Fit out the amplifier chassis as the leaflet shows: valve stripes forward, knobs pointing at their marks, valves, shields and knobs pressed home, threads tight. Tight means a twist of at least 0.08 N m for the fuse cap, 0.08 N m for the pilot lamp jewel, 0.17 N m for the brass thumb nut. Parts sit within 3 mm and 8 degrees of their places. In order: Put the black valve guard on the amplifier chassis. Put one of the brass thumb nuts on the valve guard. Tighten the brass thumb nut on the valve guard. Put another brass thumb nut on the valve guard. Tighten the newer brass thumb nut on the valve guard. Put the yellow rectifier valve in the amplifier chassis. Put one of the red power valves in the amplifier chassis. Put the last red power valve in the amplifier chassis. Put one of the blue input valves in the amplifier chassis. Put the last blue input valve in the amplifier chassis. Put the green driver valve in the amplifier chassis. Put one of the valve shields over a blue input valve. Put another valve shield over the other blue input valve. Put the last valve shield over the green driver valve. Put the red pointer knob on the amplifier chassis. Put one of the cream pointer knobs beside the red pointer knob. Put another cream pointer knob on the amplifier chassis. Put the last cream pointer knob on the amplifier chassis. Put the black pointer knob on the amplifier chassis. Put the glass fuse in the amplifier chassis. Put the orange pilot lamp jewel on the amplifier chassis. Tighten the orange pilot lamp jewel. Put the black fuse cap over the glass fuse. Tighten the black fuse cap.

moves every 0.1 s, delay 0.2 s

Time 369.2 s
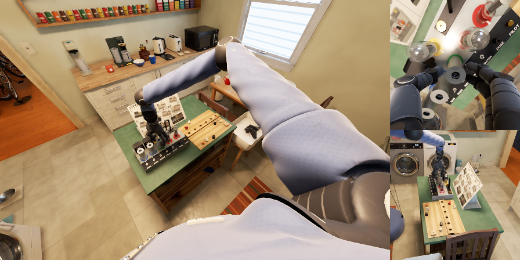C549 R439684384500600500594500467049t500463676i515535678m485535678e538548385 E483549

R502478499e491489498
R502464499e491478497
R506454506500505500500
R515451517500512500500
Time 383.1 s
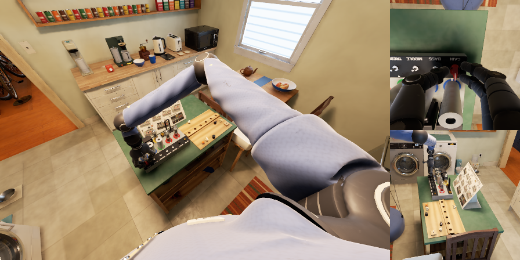C549 R422694349499600500420499439023t500476677i515522678m485522678e517560381 E483549

R502461502500501500500
R507452510500502500500
R515452520500503499500e514469503
R523462534500506499500e523474505
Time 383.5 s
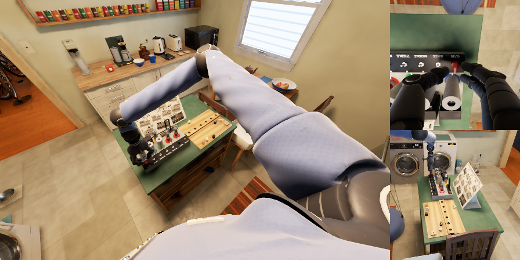C549 R422683349498600500420499440024t500476677i515522678m485522678e519551381 E483549

R529476545500508499500e529484506
R534487552499509499500e531493506
R534491553500509500500e530498505
R534491552500509500500e525496503
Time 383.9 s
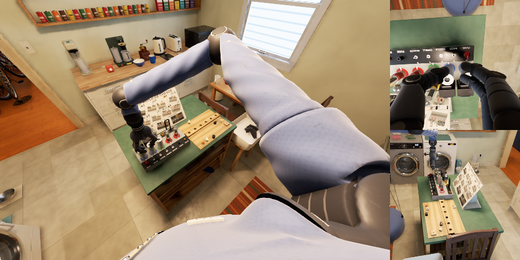C549 R431667363499600501416499446024t500476677i515522678m485522678e532540384 E483549

R534492552500508499500e522497502
R534491553500508499500e521499502
R534491552501509500500e518500501
R535491552501509500500e514498500
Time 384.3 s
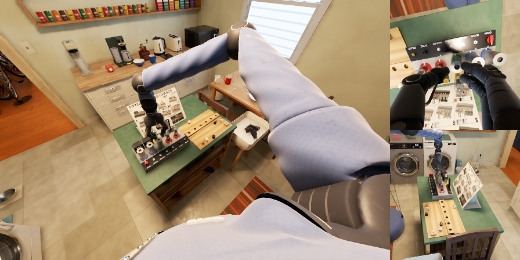C549 R444663385499600500410499457024t500476677i515522678m485522678e549536386 E483549

R535492552501509500500
R534491552501509500500
R534492552500509499500
R534492552500509499500e498500500
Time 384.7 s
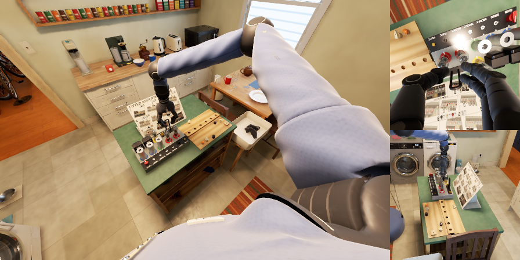C549 R458659407499600500405499469024t500476677i515522678m485522678e562534386 E483549

R534491552501509500500
R534491552501509500500
R535493551501509499500
R534499552501508499500
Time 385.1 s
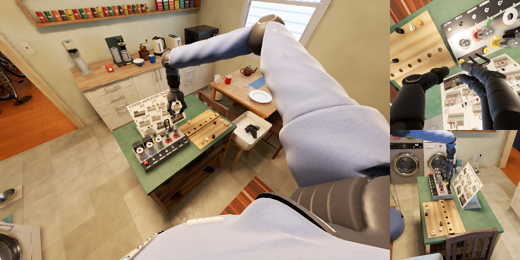C549 R471655430499600500402499482024t500476677i515522678m485522678e569532385 E483549

R531508548501508500500e475515504
R524528536501506500500e471526505
R516548522502504500500e470535505
R508561508
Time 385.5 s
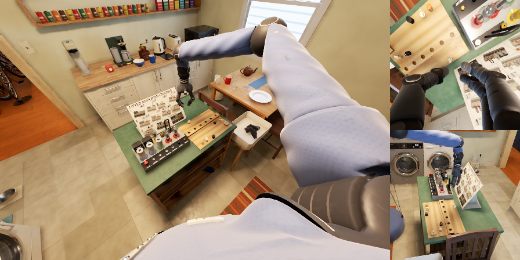C549 R485655452500600499400499494024t500476677i515522678m485522678e571534385 E483549

R503559501
R501553498
R501547497501500500500
R501539497
